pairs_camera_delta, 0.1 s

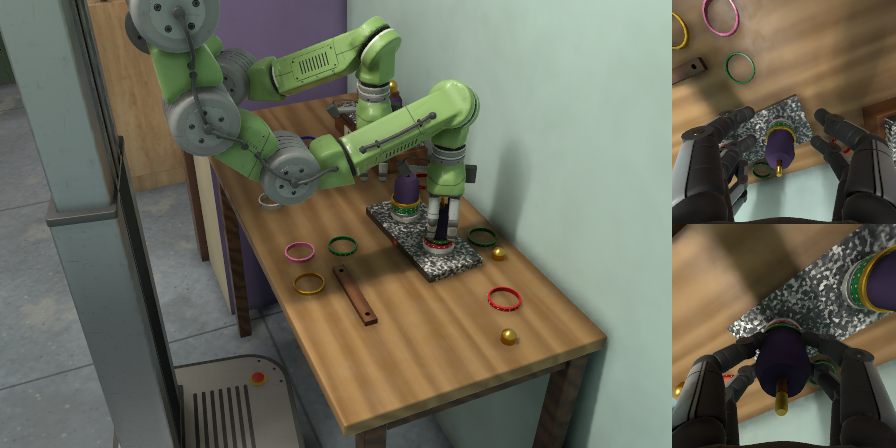R 203 3 1275, 1 82 57, 14 -57 81, 37, tips 19 -26 146, 18 27 146, -18 24 145, -18 -27 146. L 74 -119 1340, 1 82 58, 2 -58 82, 66, tips 18 41 146, 18 -41 147, -18 -41 146, -18 41 147. Base. Camera 1617, -2 -82 -58

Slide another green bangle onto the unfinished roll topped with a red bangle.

R: position x=+1 y=+2 z=+2 rotation rx=+0.2 ry=+0.1 rz=-0.2 grip=-15 thumb thumb_x=-1 thumb_y=+12 thumb_z=-3 index index_x=+0 index_y=-19 index_z=-6 middle middle_x=+0 middle_y=-17 middle_z=-6 ring ring_x=+0 ring_y=+20 ring_z=-6 | L: position x=+0 y=+1 z=+0 rotation rx=-0.1 ry=+0.0 rz=+0.1 grip=-1 thumb thumb_x=+0 thumb_y=+0 thumb_z=+0 index index_x=+0 index_y=-1 index_z=+0 middle middle_x=+0 middle_y=+0 middle_z=+0 ring ring_x=+0 ring_y=+0 ring_z=+0 | base forward=+0 left=+0 turn_left=+0.0
